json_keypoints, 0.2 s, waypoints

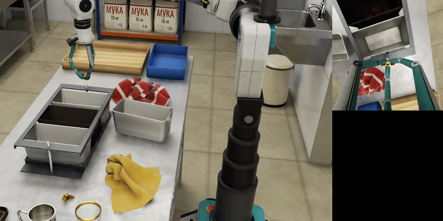R 632 -67 157, 0 0 -100, 66 -75 0, 12, tips 0 -11 198, 12 6 199, -11 6 199. Base. Camera 173 1416 926, 8 -85 -51, -99 -11 3
{"arm": {"points": [632.4, -66.9, 277.5, 621.8, -54.7, 157.5, 642.9, -78.6, 157.5], "thumb": [0.0, -11.2, 197.9], "index": [11.7, 6.2, 198.5], "middle": [-11.0, 6.4, 198.7]}, "base": [0.0, 0.0, 0.000]}

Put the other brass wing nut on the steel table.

{"arm": {"points": [645.5, -117.4, 290.0, 638.6, -109.7, 170.0, 651.9, -124.7, 170.0], "thumb": [0.0, -0.7, 194.3], "index": [-4.7, -2.9, 192.0], "middle": [5.2, -2.8, 192.4]}, "base": [0.0, 0.1, 0.000]}
